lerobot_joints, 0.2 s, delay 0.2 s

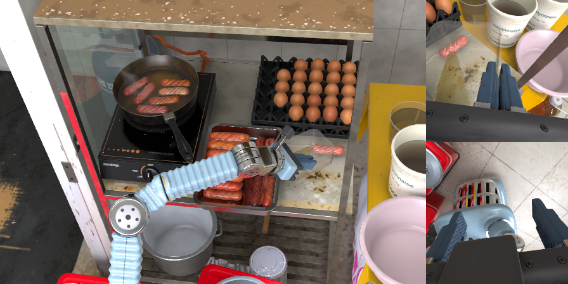R joints -64 15 -55 66 -8 109 7, 424 -203 276, 0 0 -100, 0 -100 0, 94. L joints 41 34 66 75 -63 42 -165, 723 287 182, 81 -14 -57, -17 -98 -1, 6. Torso joints 240. Camera -12 -466 1518, 33 56 -76, 81 -58 -7
{"right_j1.pos": -63.9, "right_j2.pos": 15.1, "right_j3.pos": -54.9, "right_j4.pos": 65.7, "right_j5.pos": -7.9, "right_j6.pos": 108.7, "right_j7.pos": 7.3, "right_grip.pos": 100, "left_j1.pos": 40.8, "left_j2.pos": 34.2, "left_j3.pos": 65.9, "left_j4.pos": 75.3, "left_j5.pos": -62.9, "left_j6.pos": 42.0, "left_j7.pos": -164.8, "left_grip.pos": 7, "t1.pos": 239.6}

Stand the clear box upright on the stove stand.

{"right_j1.pos": -63.9, "right_j2.pos": 15.1, "right_j3.pos": -54.9, "right_j4.pos": 65.6, "right_j5.pos": -7.8, "right_j6.pos": 108.8, "right_j7.pos": 7.2, "right_grip.pos": 100, "left_j1.pos": 40.2, "left_j2.pos": 40.1, "left_j3.pos": 64.7, "left_j4.pos": 80.3, "left_j5.pos": -66.4, "left_j6.pos": 35.6, "left_j7.pos": -165.9, "left_grip.pos": 0, "t1.pos": 239.3}
